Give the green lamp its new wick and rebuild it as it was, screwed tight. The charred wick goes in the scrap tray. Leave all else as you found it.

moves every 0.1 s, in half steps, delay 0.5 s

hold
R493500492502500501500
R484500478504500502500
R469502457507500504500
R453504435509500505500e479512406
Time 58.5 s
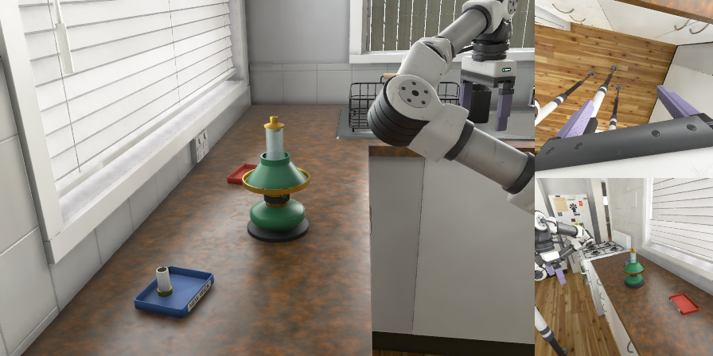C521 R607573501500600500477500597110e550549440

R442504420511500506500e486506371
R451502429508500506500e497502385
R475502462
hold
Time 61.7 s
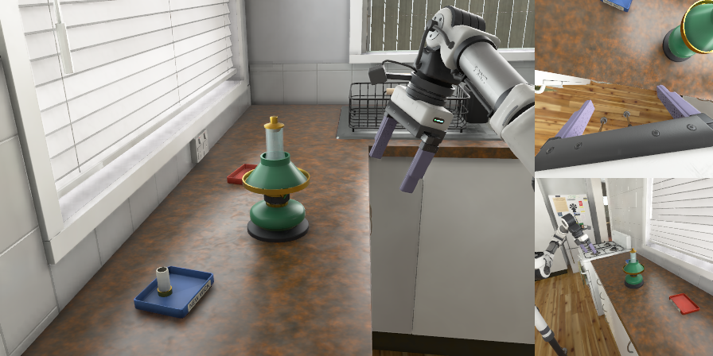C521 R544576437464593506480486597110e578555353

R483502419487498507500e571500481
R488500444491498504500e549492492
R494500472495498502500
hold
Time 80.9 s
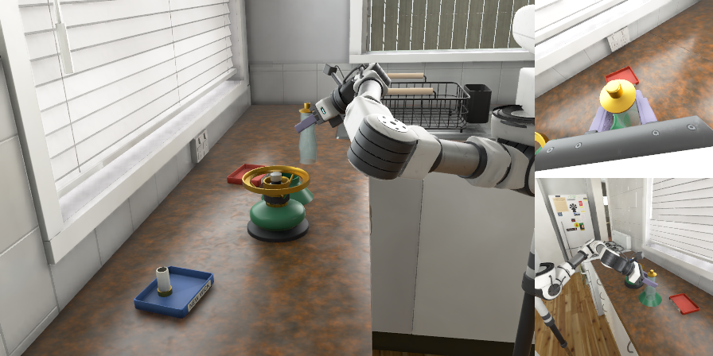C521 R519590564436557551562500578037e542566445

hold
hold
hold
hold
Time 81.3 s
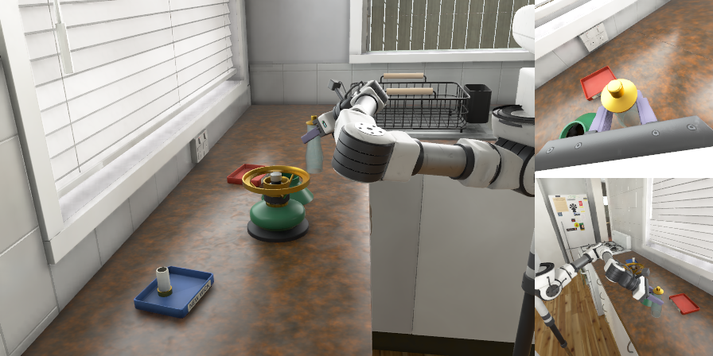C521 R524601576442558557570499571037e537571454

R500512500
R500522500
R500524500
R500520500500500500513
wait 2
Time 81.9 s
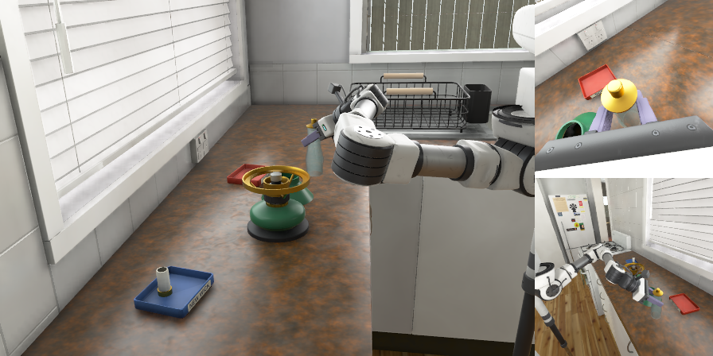C521 R524603576442558558570499571037e537572454

hold
hold
hold
R510488489
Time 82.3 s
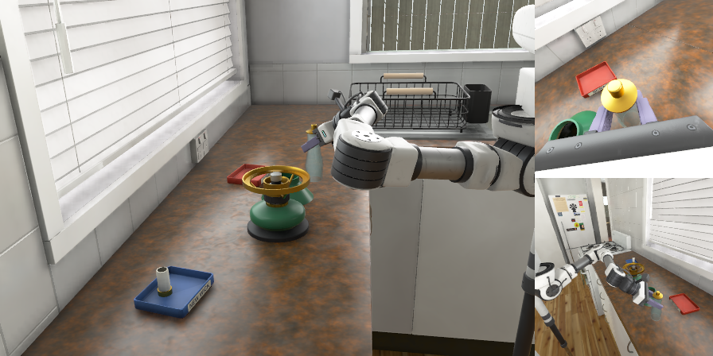C521 R523607576442558557570499571037e536574454

R524472476
R541450460e516474470
R548436446497498501500e520466461
R535440437493496496500
R511450431485492490500
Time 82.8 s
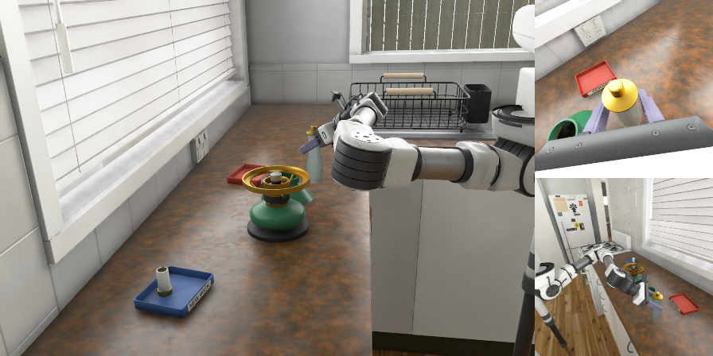C521 R524608576442558557570499571050e536574454

R483462428478490482500
R464470427474486475500
R456476425474484473500
R454476424474484473500
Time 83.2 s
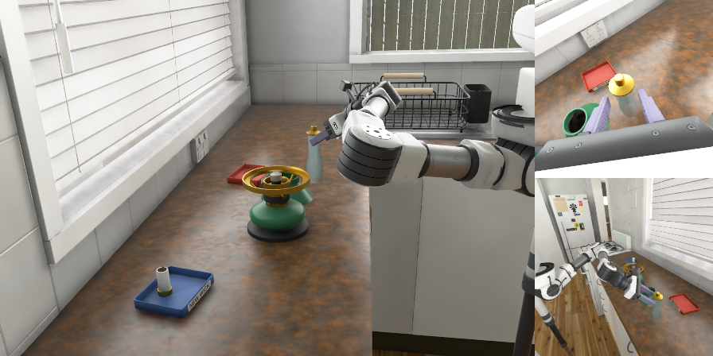C521 R531598569442558557570500572050e539569448

R456476425475486471500
R455476422475486469500e511486492
R453482421477484470500e508492493
R452488419480484469515
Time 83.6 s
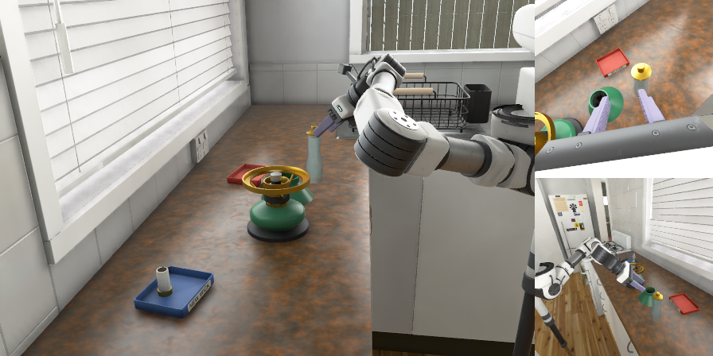C521 R529589554445571544564502576050e546561439

R450494415481484467500
R445498411483482468500
R444504408485482468500
R444512408487482468500
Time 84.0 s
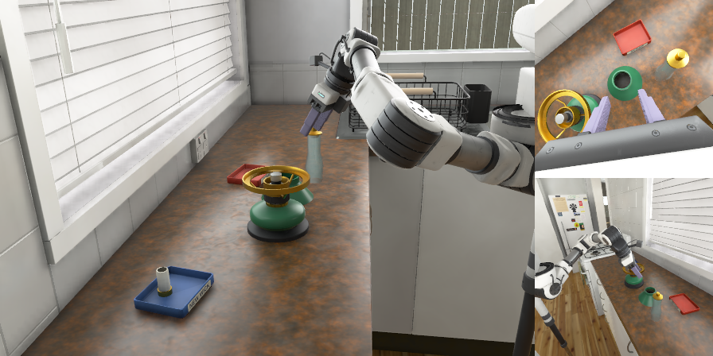C521 R520584538459588524556503582050e549557436

R452524423491484473500
R464536443494488481500
R482546470497494489500
R492544489e503508490
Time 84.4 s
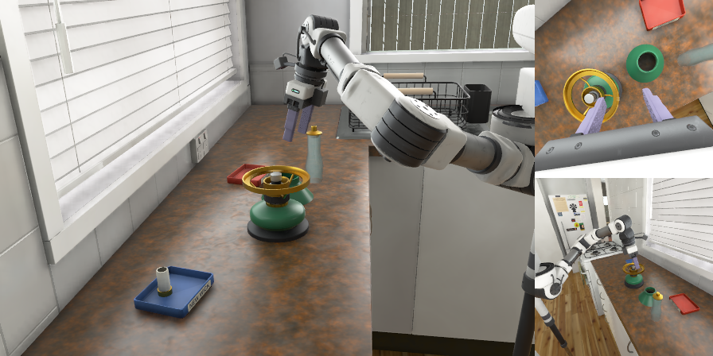C521 R509583520479597508547503588065e551556434

R498528499e505496494
hold
hold
hold
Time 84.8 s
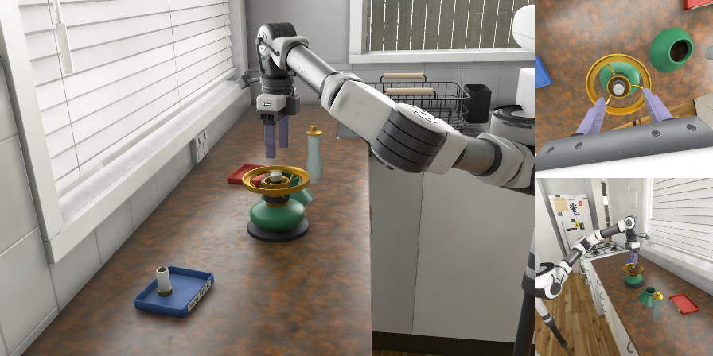C521 R500587503498600501537500593065e550559433

hold
R502512501
R504526500
R503540499
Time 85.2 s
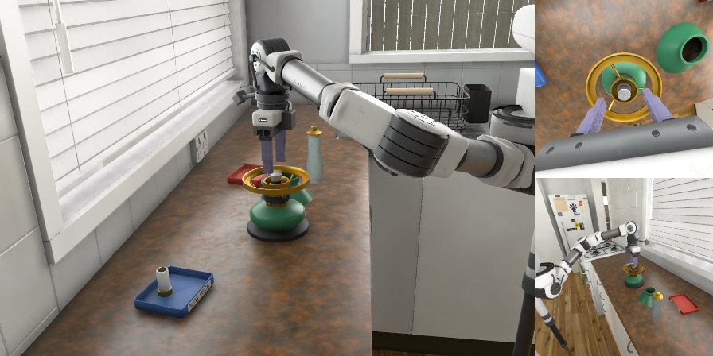C521 R499594502500600500536500593065e551560432

R500546500
R498540499
R500528500498500499500
R500514500
R500504500500500500500
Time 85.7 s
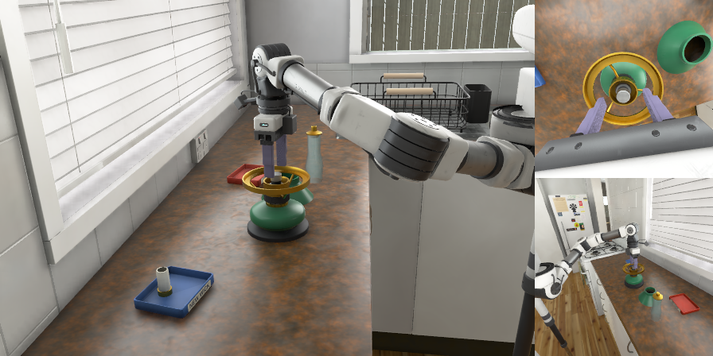C521 R499597502500600500536500593065e551561431

hold
R500500500500500500477
hold
hold
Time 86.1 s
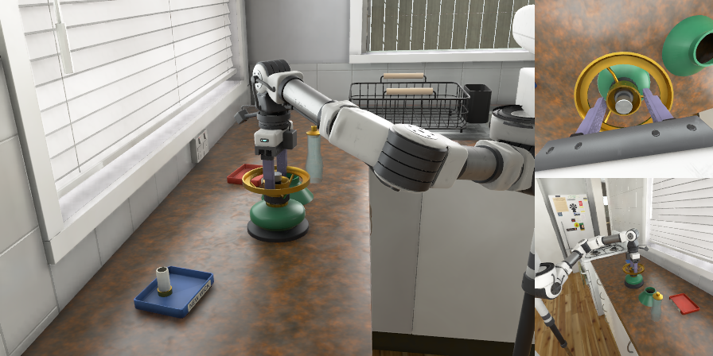C521 R499604502500600499536501593065e551565430

hold
hold
hold
hold
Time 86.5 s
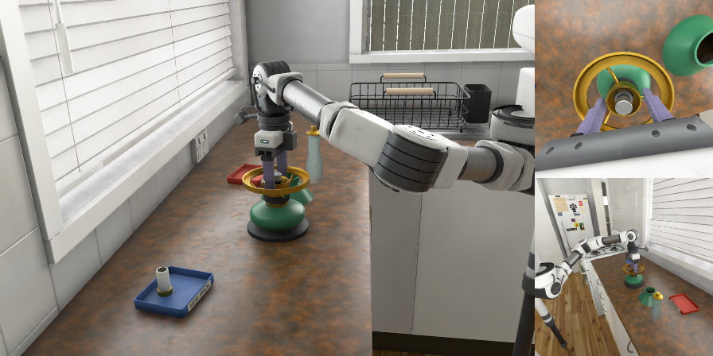C521 R499605502500600499536501593065e550565430

hold
R500506500
R500512500500496500500
R500512500500478500500
R500514500500454500500
R500514500500426500500
R499512502500404500500
R501512503502394501500
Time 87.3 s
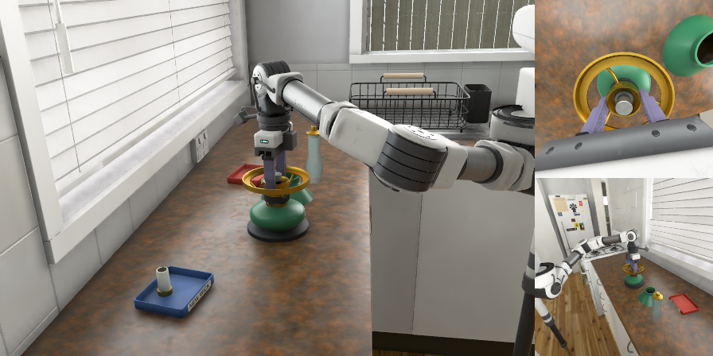C521 R499605502500600499536501593054e550565430

R501512503502392501500
R501510503502392501500
R501510503502392501500
R501508503502392501500
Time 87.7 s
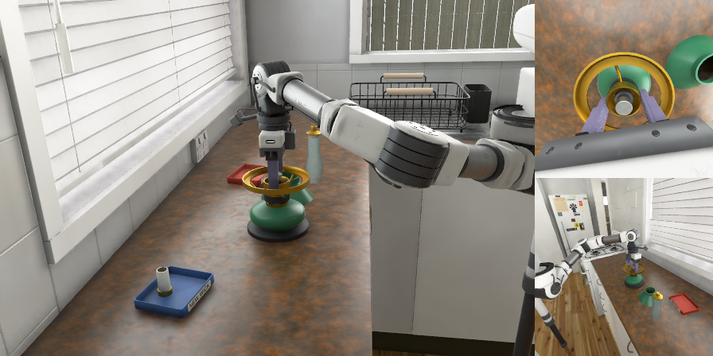C521 R499605502500600499507501600054e551564430

R500508504502392501500e503494499
R500508504502392501500e501500498
R500506504502392501500e503496499
R500506504502392501500e499504497
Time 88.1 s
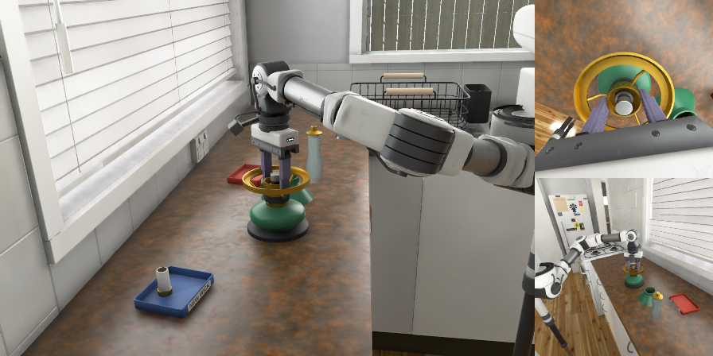C521 R499605501500600499436501577054e553558430

R500504504502392501500
R498504504502392501500e498504499
R498502504500392500500e498506499
R498502504500392500500
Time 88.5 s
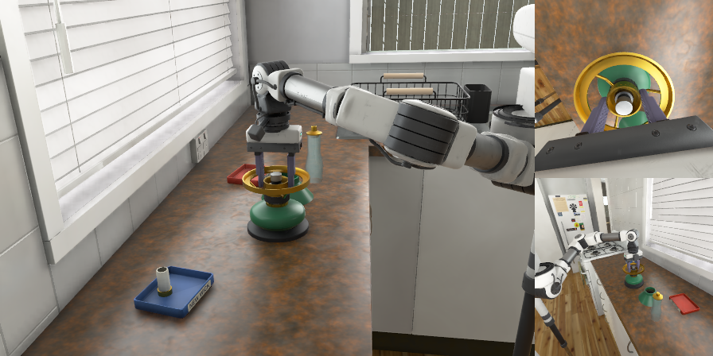C521 R499605501500600499401500510054e554555430

R498500504500392500500e500502500
R499500502500392500500e498504499
R499500502500392500500e498504499
R499500502500390500500e497502501
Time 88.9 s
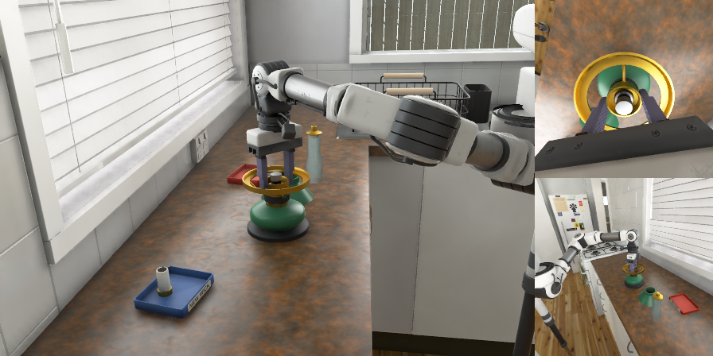C521 R499605501500600499422500438054e554555430

R499500502500390500500
R499500502500392500500e497504501
R499500502500394500500e497504501
R499500502500394500500e501496503
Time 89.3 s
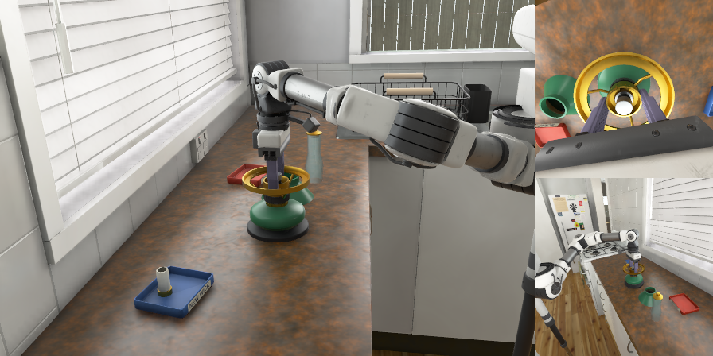C521 R499604502500600500487500401054e554555430

R500500500500392500500e500502500
R500500500500392500500
R500500500500396500500
R500500500500414500500e507478504
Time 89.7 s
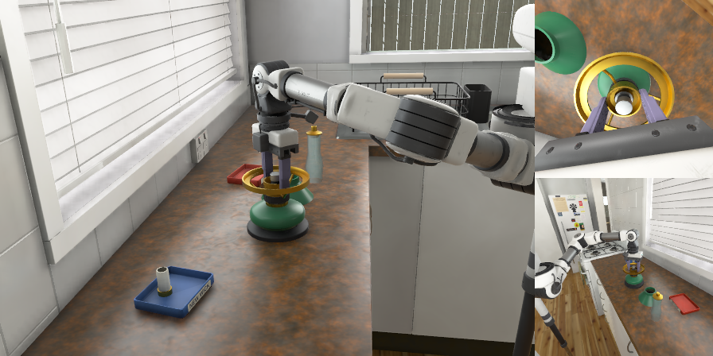C521 R499604502500600500561500421054e554555430

R500500500500436500510
R500500500500466500509
R500500500500488500500
hold
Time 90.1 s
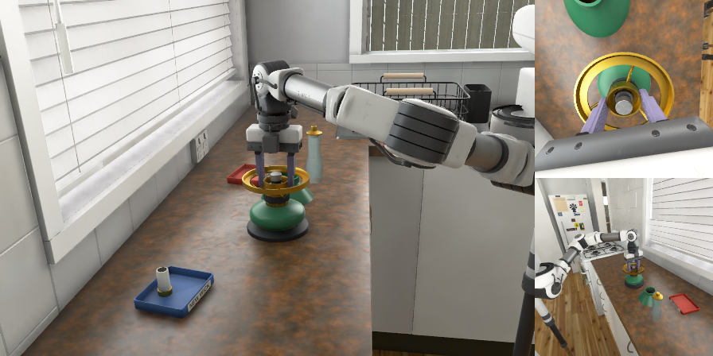C521 R499604502500600500599500485054e555555430

hold
hold
hold
hold
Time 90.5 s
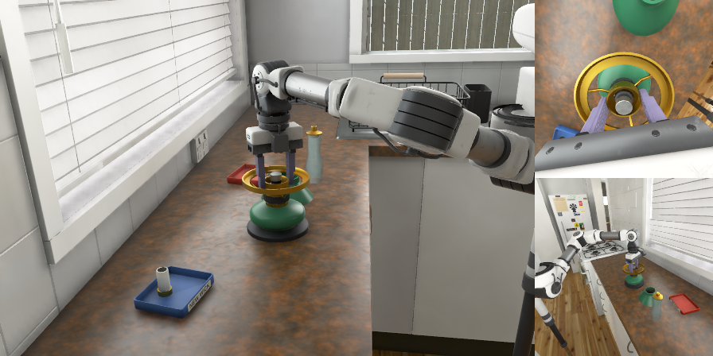C521 R499604502500600499595500532054e556551431

R500500500500522500500
R500500500500548500500
R500500500500578500500
R500500500500600500500
R500500500500610500500
R500500500500612500500
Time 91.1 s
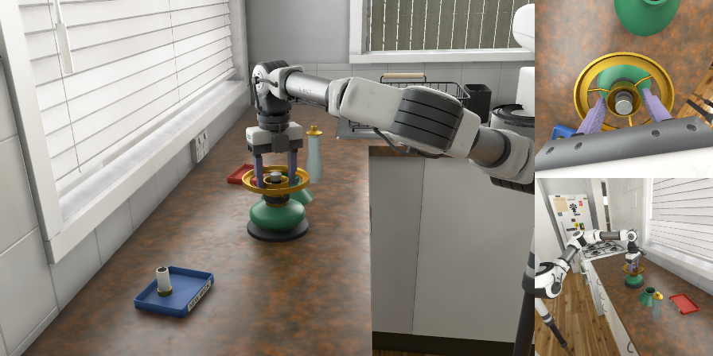C521 R499604502500600499594500533063e556551431

R500500500500614500500
R500500500500614500500
R500500500500612500500e489532499
R500500500499612502500
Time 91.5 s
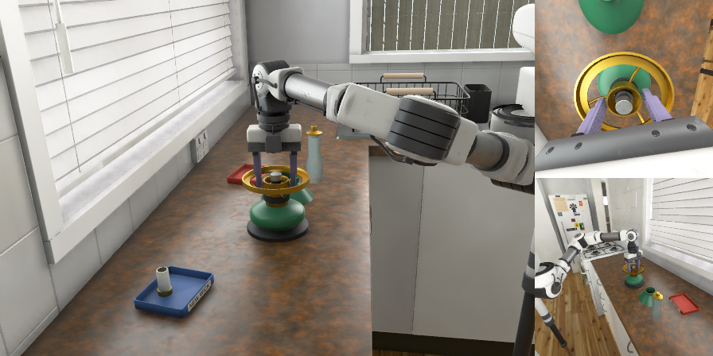C521 R499604502500600499598500482063e554555430

R500502500499614502500e498506499
R500500500500614500500
R500500500500614500500e498506499
R500502500500614500500e503496499
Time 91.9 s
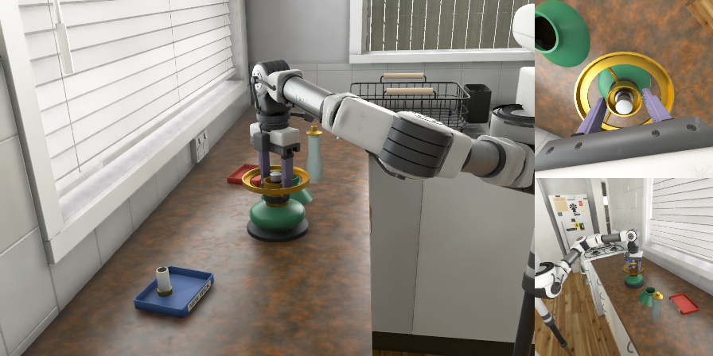C521 R499604502500600500554500416063e552561430

R500500500500612500500e505490498
R501498498500612500500
R500500500500614500500e503494499
R500502500500614500500
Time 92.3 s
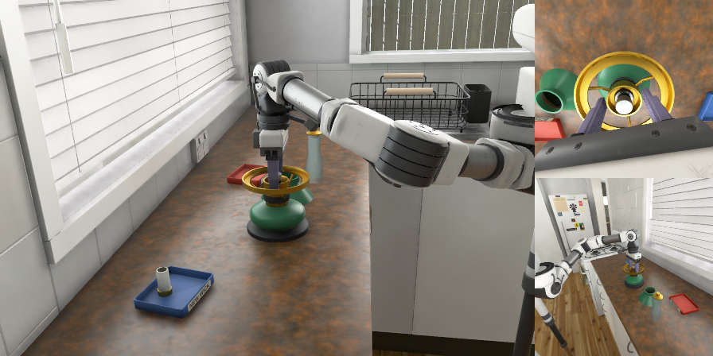C521 R499604502500600499476499403063e551564430

R500500500500612500500
R499500502500614500500e502494501
R498500499500614500500
R501498498499612502500
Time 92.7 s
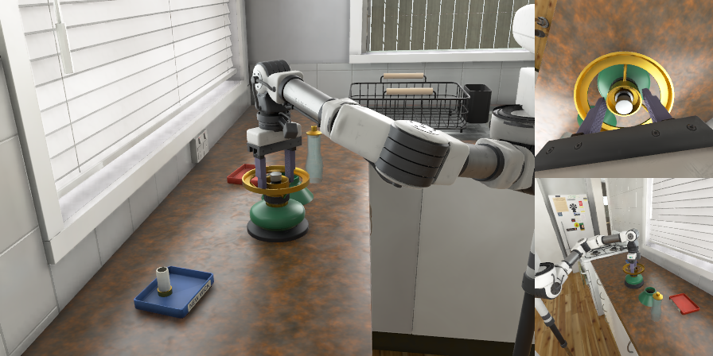C521 R499604502500600500413500451063e551564430

R500500500500612500500e500502500
R499502502500614500500e502492501
R500498500500614500500
R502500501500614500500e500500500
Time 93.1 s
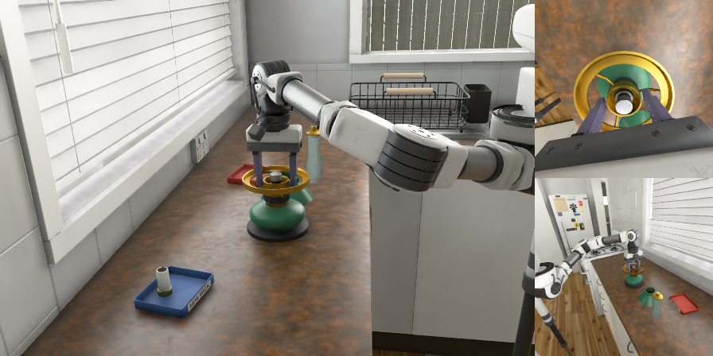C521 R499605502500600500405500531063e551564430

R500502500500614500500e502494501
R500500500499608502500
R500500500500590500500
R500500500500566500500
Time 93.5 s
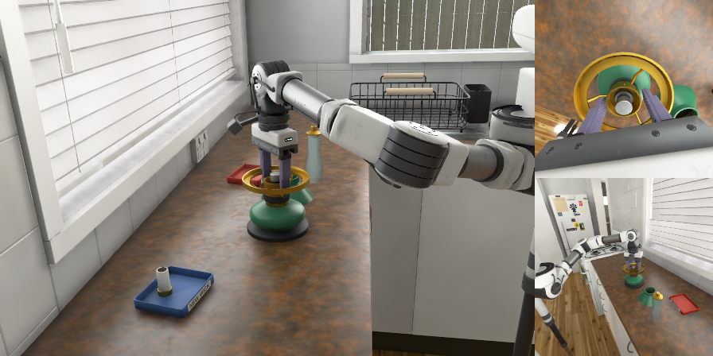C521 R499604502500600500457500590063e551564430

R498500499500536500500
hold
hold
R500500500500498500479
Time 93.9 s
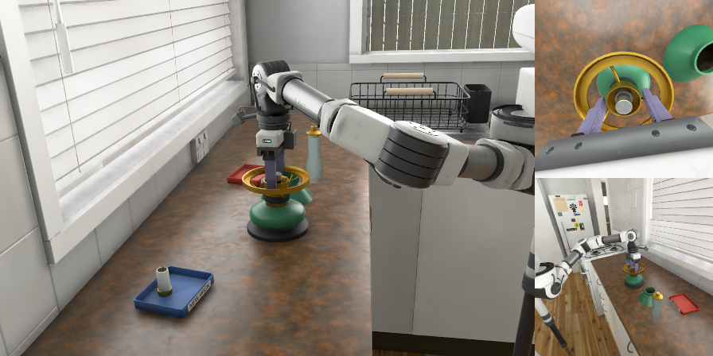C521 R499604502500600500536500593063e551564430

hold
hold
hold
hold
